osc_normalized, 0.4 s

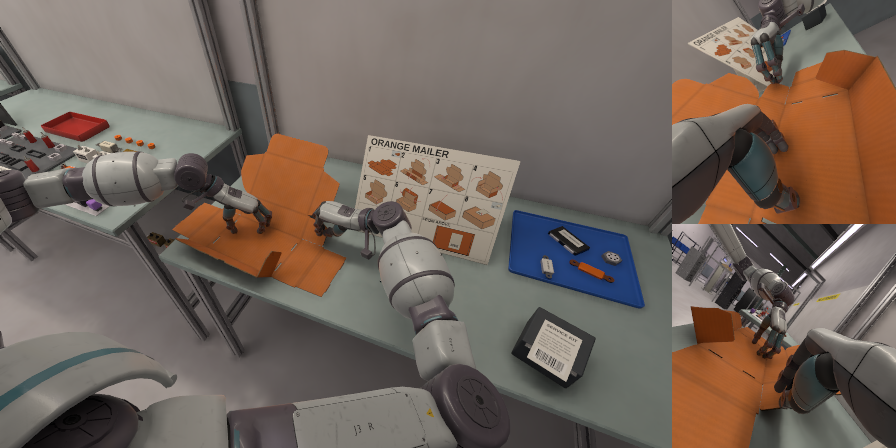R 743 -140 61, 13 53 -84, 9 84 54, 0, tips 11 39 154, 29 54 151, 6 59 152. L 702 96 22, 1 0 -100, -46 89 0, 67, tips 17 -6 153, 29 -89 153, 6 -97 154. Base. Camera 133 -469 772, 64 29 -71, 38 -92 -3

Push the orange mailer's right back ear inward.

[0.129, 0.410, -0.107, -0.184, 0.098, -0.143, 1.00, -0.006, -0.027, 0.010, 0.003, 0.033, 0.011, 0.000, 0.015, 0.007, -0.003, 0.000, -0.001, -0.002, 0.007, -0.002, 0.20, 0.003, -0.011, -0.004, 0.002, 0.003, -0.001, 0.000, -0.001, -0.004, -0.001, 0.005, 0.006]
